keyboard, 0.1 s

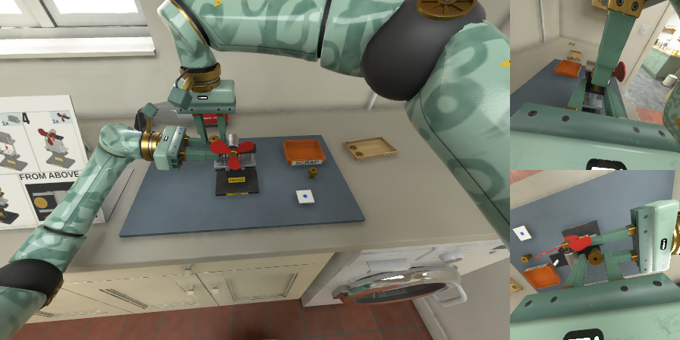R -94 263 357, 0 100 0, -100 0 -2, 31. L -98 300 357, 99 14 7, 7 -1 -100, 32. Base. Head -5 46. Camera 1353, 0 72 70, 100 0 0

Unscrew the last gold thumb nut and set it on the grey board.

R> e12 z3 L> x32
